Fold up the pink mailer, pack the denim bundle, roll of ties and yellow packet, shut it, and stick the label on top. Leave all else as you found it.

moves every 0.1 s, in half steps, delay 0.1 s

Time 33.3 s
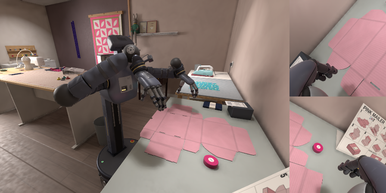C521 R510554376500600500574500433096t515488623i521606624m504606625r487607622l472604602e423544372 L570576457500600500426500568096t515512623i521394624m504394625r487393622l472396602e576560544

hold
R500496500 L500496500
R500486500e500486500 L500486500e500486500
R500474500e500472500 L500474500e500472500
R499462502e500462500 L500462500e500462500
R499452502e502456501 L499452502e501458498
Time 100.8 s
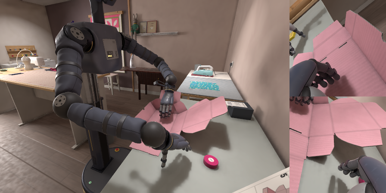C521 R529602351511599509574486566096t515488623i521606624m504606625r488607621l472604602e435546352 L531601436500600501537500593070t515496624i521411625m504411625r487410621l472409608e530535533

Le460554499
Le457552496
Le455552491
Le452552486
Le450550480
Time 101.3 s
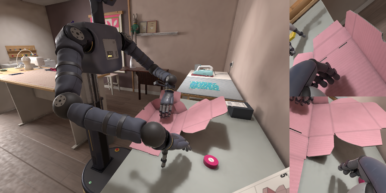C521 R529602351511599509574486566096t515488623i521606624m504606625r487607621l472604602e435546352 L531601436500600500537500593070t515496624i521411625m504411625r487410621l472409608e519549532

Le448548478
Le453540475
hold
L498500499
hold
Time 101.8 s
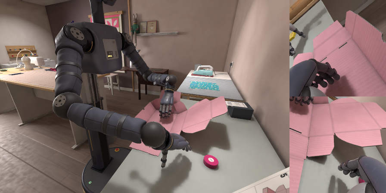C521 R529602351511599509574486566096t515488623i521606624m504606625r488607621l472604602e435546352 L531601436499600500537500593070t515496624i521411625m504411625r487410621l472409608e508559526

hold
R494498500499502502500 L500510500
R490498499 L500520500
R492498499 L497524501
L497522501
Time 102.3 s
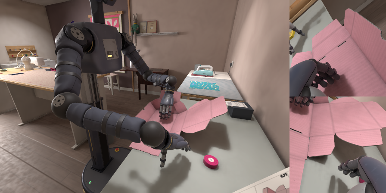C521 R528602351510599509574487565096t515488623i521606624m504606625r487607621l472604602e434546351 L531603436500600501537500593070t515496624i521411625m504411625r487410621l472409608e507560526

L498522499
R502500505 L500524500
R512504527 L499528502
R520508553 L499536504m500498501
R516506563 L500538506t500499501m500497501
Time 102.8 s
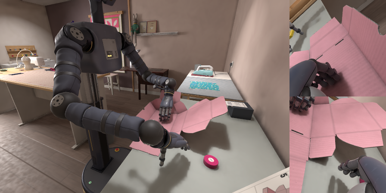C521 R528601353510599509575486565096t515488623i521606624m504606625r487607621l472604602e434546352 L531606435500600499537501593069t515497624i521412625m504413624r487410621l472409608e506560526

R504502556 L500538506t500498501m500496501
R484496539 Lm500495501
R467490527502500501500 Li500498501
R463488527i503501500 Lt499497501i500497501m499494502
R467488535 Lm499493502
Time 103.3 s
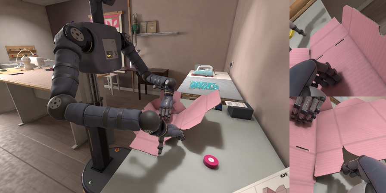C521 R526600365511599509575486565096t515488623i518606624m504606625r487607621l472604602e428548352 L531606435500600499537501593069t515498624i521413625m504414625r487410621l472409608e506560526

R477488541 Lt499496500i500496500
R489484543i503500500 Lt499496500i500495500m499493501
R499484544i503501500 Lt499496500m499493501
R508488545499502502500 Li500495500m499493501
R513494547499508502500
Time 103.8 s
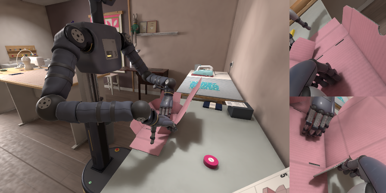C521 R520595376511599509575486565096t515488623i522604625m504606625r487607621l472604602e421548351 L531606435500600499537501593070t515497624i521412626m504412625r487410621l472409608e506560526

R517500548502514501500i500503499 Lt499496500
R518506546502522501500 Li500495499m499493501
R516508539500522500500i500503499 Lt499496501
R504504499500502500500i500503499 Li500495499
R492498455500480500500 Li500499500
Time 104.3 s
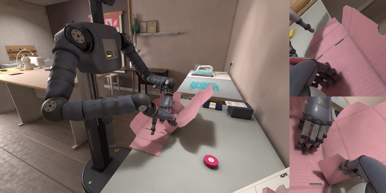C521 R523595389512599507583486553096t515488623i522605624m504606625r487607621l472604602e421552355 L531606435500600499537501593072t515496624i521409625m504411625r487410621l472409608e506560526

R480498423500476500500 Li500503501
R469504419502484501500i499501500 Lm499492502
R444510436503496497500i499499500 Lt500496501m500495502
R420514462504508495500 Lt500491500i500506500m500500501
R402516483506518494500 Lt500483499i500510500m500503500
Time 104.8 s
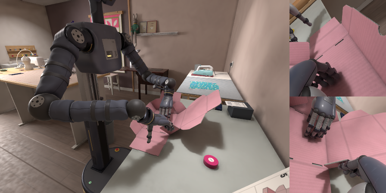C521 R512595373513599510576484563096t515488623i521604625m504606625r488607621l472604602e408544348 L531606435501600499537500593072t515497625i521408626m504412625r487410621l472409608e506560526

R397514498507520492500 Lt501473498i499514500m500505500
R396514508508520490500e384430494 Lt501474498
R396514513508520490500i500504499e400412491 Lt501480500i500511501m500502501
R399516522507520492500e414416498 Lt501489500i500508500m500499500
R405520537505516493500e426438512 Lt501496500i500505500
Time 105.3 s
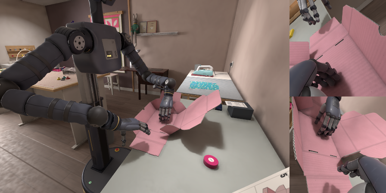C521 R486597373523597513584474548096t515488623i521603625m504606625r488607621l472604602e384529346 L530606435501600499537500593061t515489624i521411625m504416625r487410621l472409608e506560525

R407524548505514493500e420470540 Lt500500501i500503500m500497500
R413524557504514495500 Lt500502501i500502501m500497501
R438522568503512497500 Lt500503501
R472520579503508497500 Lt500504500i499500500
R507514566e561482439 Lt500505500m500497500
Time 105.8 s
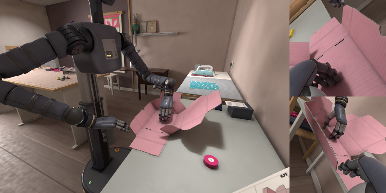C521 R463602386531594512587467535096t515488623i521606624m504606625r488607621l472604602e364522357 L530606435501600500537500593061t515488624i521412625m504414625r487410621l472409608e507560525

R527506539e584480421
R533504516499500504500e566494449
R540500512 Lt500505501
R551496501 Li500499501
R560494493
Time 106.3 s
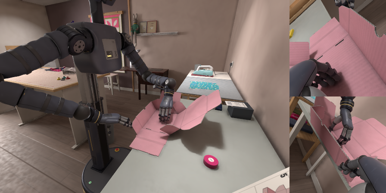C521 R468603398532594512588466533096t515488623i521606624m504606625r488606622l472604602e379521345 L530606434501600500537500593061t515489624i521412625m504413624r487410621l472409608e506560525

R566494493
R564494503
R561494515 Lt500505500i500498500
R557496526
R550498539e557526494
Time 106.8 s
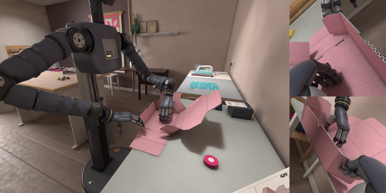C521 R484601399532594513588466534096t515488623i520603625m504606626r488607622l472604602e395526340 L530606434501600499537500593063t515490624i521413625m504411625r487410621l472409608e507560525

R542500549e558528497
R533500556i502505499
R512502532i502504499
R482502479i502503499
R458504439
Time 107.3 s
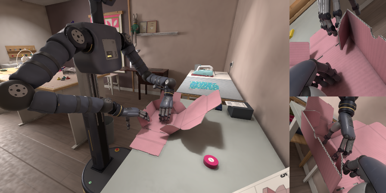C521 R490601409532594513588466534096t515488623i521606624m504606625r488607622l472604602e404532341 L530606434500600499537500593063t515489624i521413625m504411625r487410621l472409608e507561525

R439508432500500500500i501500500
R442510448501500498500i501499501
R462510470502500494500i500498501
R479512480502500494500i499498501
R486514485503500492500
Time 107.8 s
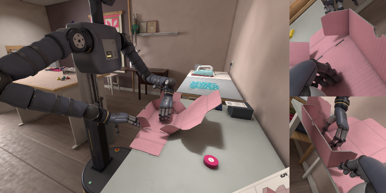C521 R477602396534593513587463533096t515488623i522606624m504606625r488607621l472604602e389521340 L530606434500600499537500593063t515490624i521413625m504411625r487410621l472409608e507561525

R484516484503498492500
R481518481502500494500
R483516481503500492500e496490499
R482526479508500484500
R478540473511498474500
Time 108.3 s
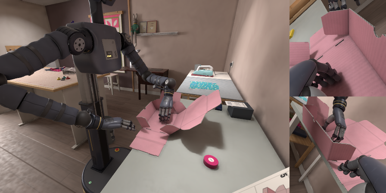C521 R472606391541590515584457533096t515488623i521605625m504606625r488607621l472604602e382521343 L530606434500600499537500593063t515490624i521413625m504411625r487410621l472409608e507561525

R474546470514496467500
R473546474514494467500
R482532483510496478500
R496514494505498491500
hold
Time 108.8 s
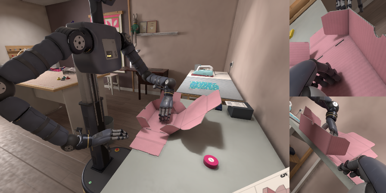C521 R465615386561575526569434529096t515488623i521605625m504606625r488607621l472604602e385528345 L530606434500600499537500593063t515490624i521413625m504411625r487410621l472409608e506560525

hold
hold
hold
R507502498
R510502497
hold
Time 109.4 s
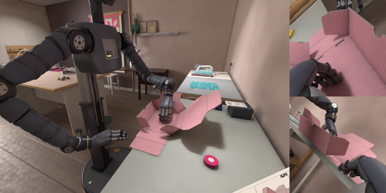C521 R465616385562574526568433529096t515488623i521605625m504606625r488607621l472604602e385529345 L530606434500600499537500593063t515490624i521413625m504411625r487410621l472409608e506560525

R507502498
hold
hold
R507528498503502492500
R511554498505504485500
R520558498508504484500
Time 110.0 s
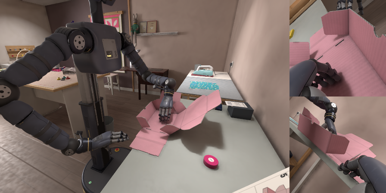C521 R466619385565571527566430528096t515488623i521605625m504606625r488607621l472604602e386532347 L530606434500600499537500593063t515490624i521413625m504411625r487410621l472409608e506560525

R528546497506504487500
R537528492503502492500
R540510488
R538488488499502502500
R530474492498502506500
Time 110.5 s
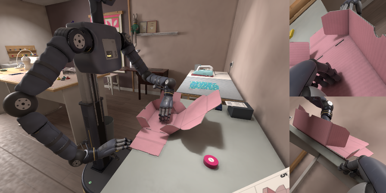C521 R474627384571564528560424524096t515488623i521605625m504606625r488607621l472604602e392545354 L530606434500600499537500593063t515490624i521413625m504411625r487410621l472409608e506560525

R517462493497500508500
R510456497497500508500
R506454502498500506500
R507452505499500504500
R509448510m499502499
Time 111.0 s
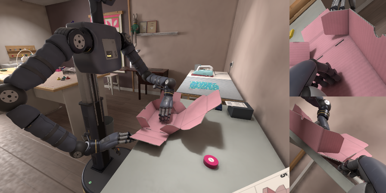C521 R476616383568569526564427525096t515488623i521605625m505604626r488607622l472604602e389537348 L530606434500600499537500593063t515490624i521413625m504411625r487410621l472409608e506560525

R513444517501500503500m499503499
R517446525m499504499
R520452533
R523458538m500504499
R517464536
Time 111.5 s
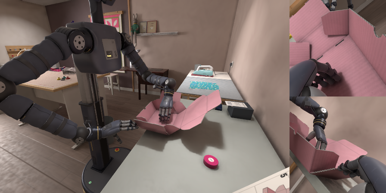C521 R479602389567570526565428525096t515488623i521605625m503605625r488607622l472604602e386528345 L530606434500600499537500593063t515490624i521413625m504411625r487410621l472409608e506560525

R490490505499498504500
R461518472497496508500
R447530450495494513500
R449524440492492516500
R459508429491488520500m500499501
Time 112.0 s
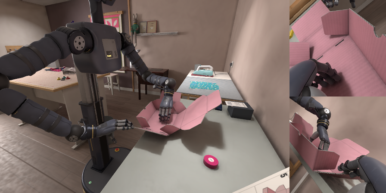C521 R471602386561575526569433529096t515488623i521605625m504608625r488607622l472604602e384522342 L530606434500600499537500593063t515490624i521413625m504411625r487410621l472409608e506560525

R472496421488484523500m500498501
R483490420487480525500
R495488422486480527500
R521490427486484529500
R548490434484488528500
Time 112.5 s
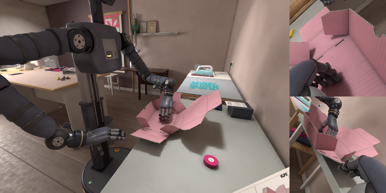C521 R464601365540589524575453547096t515488623i521605625m504607626r488607622l472604602e387505336 L530606434500600499537500593063t515490624i521413625m504411625r487410621l472409608e506560525

R565492440485490526500
R570492444485492524500
R552496461489496519500
R525500483
R507502498
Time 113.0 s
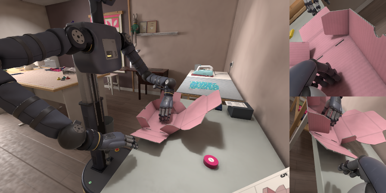C521 R477600352520597515578475557096t515488623i521605625m504607626r488607621l472604602e393506334 L530606434500600499537500593063t515490624i521413625m504411625r487410621l472409608e506560525

hold
hold
hold
hold
Re503490497
hold
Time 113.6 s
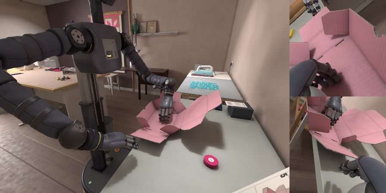C521 R476600352519597515578476557096t515488623i521605625m504607626r488607621l472604602e393506334 L530606434500600499537500593063t515490624i521413625m504411625r487410621l472409608e506560525

Re510490495
hold
Re510488495
hold
hold
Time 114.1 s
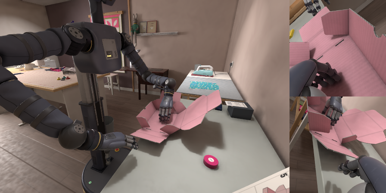C521 R477600352520597515578476557096t515488623i521605625m504607626r488607621l472604602e395504333 L530606434500600499537500593063t515490624i521413625m504411625r487410621l472409608e506560525

Re508492496
hold
R507502498e510490495
Re508490496
Re508490496
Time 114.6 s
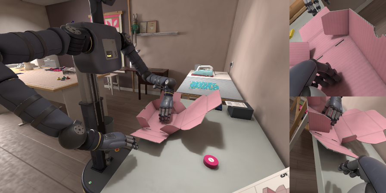C521 R477600352520597515578476557096t515488623i521605625m504607626r488607621l472604602e397502332 L530606434500600499537500593063t515490624i521413625m504411625r487410621l472409608e506560525

Re508488496
R509502503
R526500522497502501500e517496495
R542500544496504505500e525498494
R545492558495510509500e530494493
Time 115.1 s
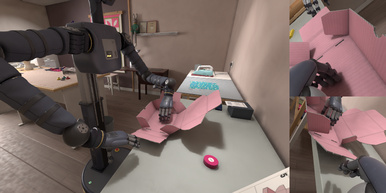C521 R479599355519597514579476557096t515488623i521605625m504607626r488607622l472604602e400500331 L530606434500600499537500593063t515490624i521413625m504411625r487410621l472409608e506560525

R538488562494518511500
R532482562495522509500
R528482560499524504500
R526482560500526500500
R519486562501526498500
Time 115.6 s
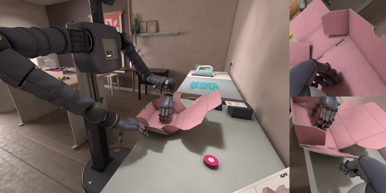C521 R487595371515599507589483542096t515488623i521604625m504606626r488607621l472604602e408497330 L530606434500600499537500593063t515490624i521413625m504411625r487410621l472409608e506560525

R514490558501528492500m501500499
R507496553503530486500
R504500548504532482500i500502499
R504500548503532480500
R505500546502532482500
